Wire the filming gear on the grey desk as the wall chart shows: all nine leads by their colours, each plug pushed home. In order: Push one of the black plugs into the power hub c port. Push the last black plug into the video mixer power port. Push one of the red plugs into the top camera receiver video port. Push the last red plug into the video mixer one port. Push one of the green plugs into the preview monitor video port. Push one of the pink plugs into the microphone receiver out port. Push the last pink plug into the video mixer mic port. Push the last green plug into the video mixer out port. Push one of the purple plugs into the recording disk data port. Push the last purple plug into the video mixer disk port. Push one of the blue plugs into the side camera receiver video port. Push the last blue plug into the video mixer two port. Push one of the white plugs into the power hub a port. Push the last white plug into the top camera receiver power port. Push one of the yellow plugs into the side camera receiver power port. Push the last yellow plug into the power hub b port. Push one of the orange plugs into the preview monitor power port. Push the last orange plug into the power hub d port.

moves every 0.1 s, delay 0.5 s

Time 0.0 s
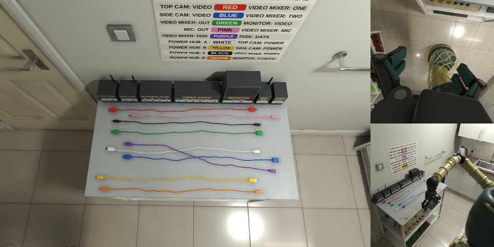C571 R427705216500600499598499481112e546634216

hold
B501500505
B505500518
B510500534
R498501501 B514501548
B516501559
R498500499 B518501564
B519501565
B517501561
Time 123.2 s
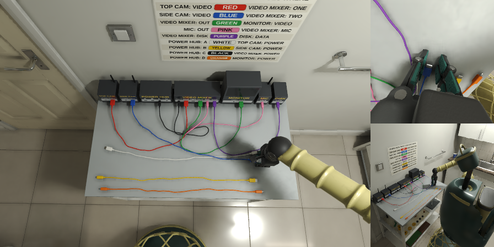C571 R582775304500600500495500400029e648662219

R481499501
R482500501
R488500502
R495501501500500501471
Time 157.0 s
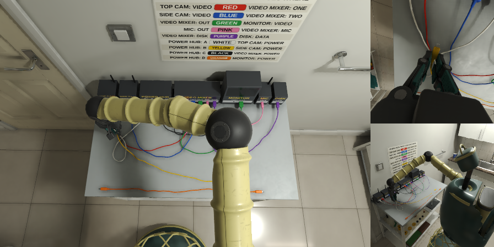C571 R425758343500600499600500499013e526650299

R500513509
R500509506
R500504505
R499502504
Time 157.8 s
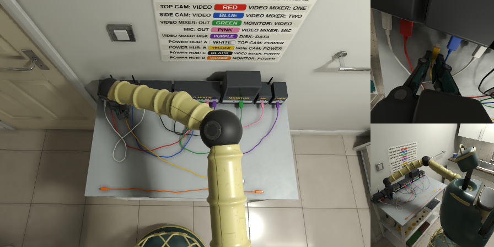C571 R428769359500600500600500499013e523662303

R500500500
hold
hold
R500500501
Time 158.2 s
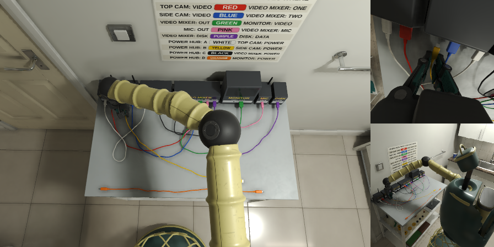C571 R427769360500600500600500499013e522663303

R498500503
R497500505
R498500507
R499500509
R500500511
R500500511
R500499511
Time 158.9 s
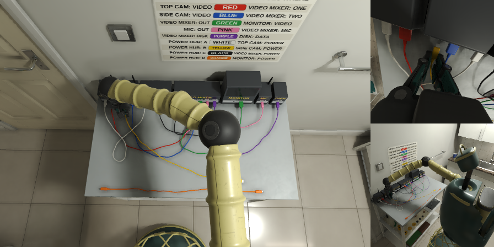C571 R427769361500600500600500499013e521664303

R500499511
hold
R500500507
hold
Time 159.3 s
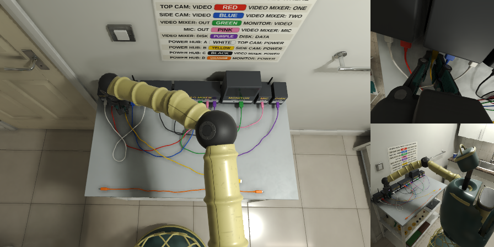C571 R427769365500600499600500499013e519666304

R500500508
hold
hold
R501500504
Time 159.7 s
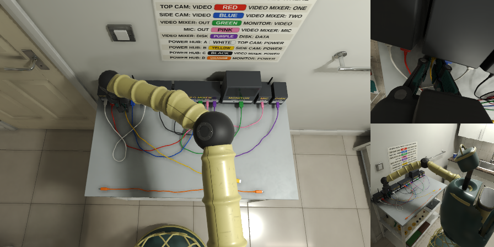C571 R427769366500600498600500499013e518667304

R502499501502500500510
R502499500502500500506
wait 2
R500498499
R500490495
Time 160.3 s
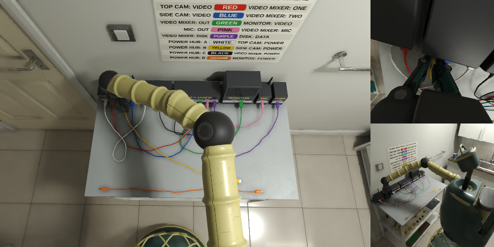C571 R427769366500600499600500499019e519666304

R502480489500501500515
R512475481500504500500e520475494
R524476473500507500500e532470492
R538484469499511500500e543469489
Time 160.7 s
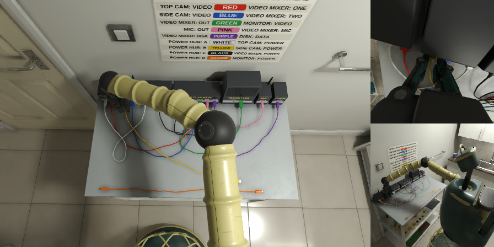C571 R427769366500600500600500499019e519665304

R548493467499515500500e547471487
R552499466499518500500e547472485
R552500465499520500500e545473483
R552500465499522500500e543475481
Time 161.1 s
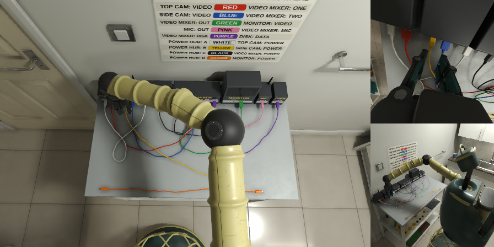C571 R435758356500600501600500491034e528654301

R553500465499523500500e542475478
R553500466499524500500e540475476
R553500466499525500500e537477475
R552500466499526500500e536478474
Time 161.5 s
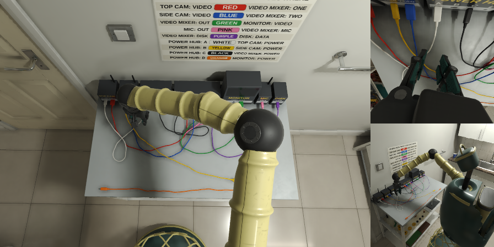C571 R457757341500600501593501463034e548641294

R552500465499527500500e535479472
R553500465499527499500e534480470
R553500466499526499500e532482469
R552500466499525500500e533482467
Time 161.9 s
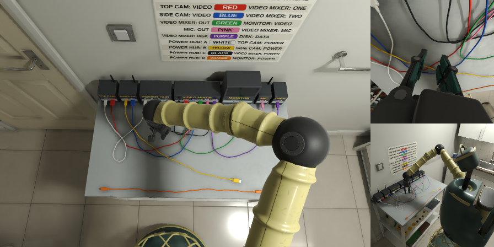C571 R481758327499600501573501432034e566630284

R552500466499525500500e534484465
R553500466499524499500e534487463
R553500466499522499500e534489461
R552500465499521499500e534490459
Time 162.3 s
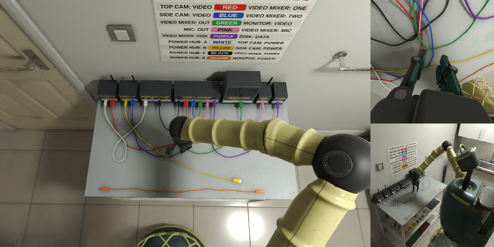C571 R504757312500600501541501409034e581621270

R551501466499519499500e533492458
R547504469499516499500e530496461
R541508474500512499500e524500469
R528516482500509499500e513503487
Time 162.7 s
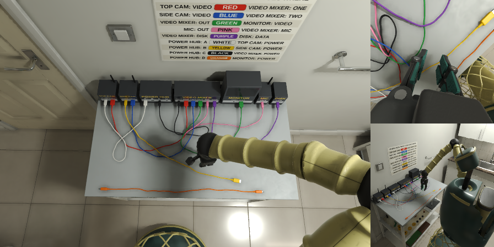C571 R524758299499600501511501401034e597615254

R517522489499506499500e502506505
R508522496e497506513
R502516500e495505514
R500508499e496503508
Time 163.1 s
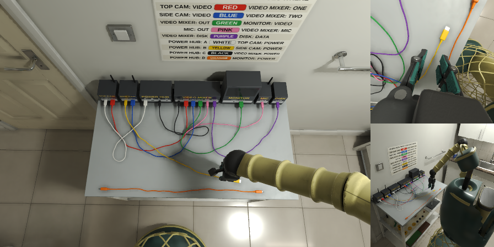C571 R546760284499600501485501401034e611613236

Re498500503
hold
hold
R499509502500500500491
